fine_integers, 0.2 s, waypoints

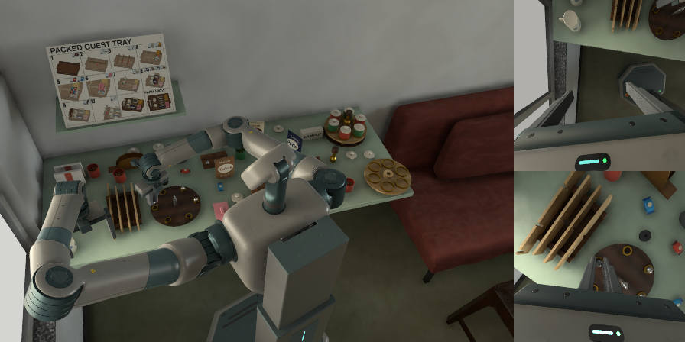R 582 214 65, 17 4 -98, 26 -97 0, 16. L 345 494 290, 0 0 -100, 0 -100 0, 128. Base. Camera -576 509 1558, 54 -38 -75, -54 -84 4
58176,21361,6527,-30815,-4061,-2729,1640,34490,49422,29007,31400,4,-33,12800,0,0,0

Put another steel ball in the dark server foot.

58113,21338,6139,-30800,-4059,-2738,1160,34469,49423,29008,31405,10,-12,12800,1,-13,4
